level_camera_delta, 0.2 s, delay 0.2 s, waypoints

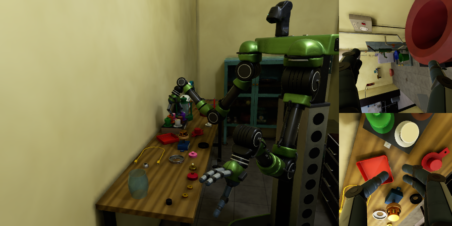R 16 516 1751, 2 100 3, 95 -3 32, 26, tips 0 -22 145, 12 21 146, -12 21 147. L 106 458 644, -71 33 -62, 25 94 22, 126, tips 0 75 145, 12 -74 147, -12 -74 147. Base. Camera 690, -1 28 96, 100 5 0

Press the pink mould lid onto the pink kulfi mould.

R568517402503488502499t500501500i500499500m500500500 L499501499500500500500 B500500500
